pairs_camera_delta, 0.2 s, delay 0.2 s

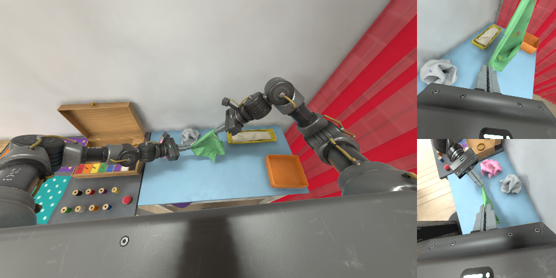R 41 -40 633, -63 37 68, 10 -84 54, 2. L -109 42 747, 81 -8 59, 43 75 -49, 3. Base. Head -5 57. Camera 838, 0 -54 -84

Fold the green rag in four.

R: position x=+1 y=-3 z=-3 rotation rx=+0.1 ry=-0.5 rz=+0.3 grip=-2 | L: position x=-5 y=+3 z=+4 rotation rx=-0.5 ry=-1.2 rz=+0.5 grip=-2 | base forward=+0 left=+0 turn_left=+0.0 | head pan=+0.1 tilt=+0.0
